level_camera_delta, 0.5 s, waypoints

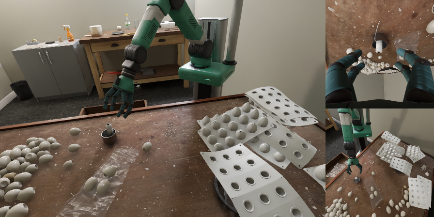R -227 394 627, -41 80 -45, 74 0 -67, 79, tips 18 -48 147, 18 47 147, -18 47 147, -18 -47 147. Camera 520, -4 53 84, 100 7 0

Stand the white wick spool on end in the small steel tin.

R526428528500500500501t500500500i500501500m500501500r500499500
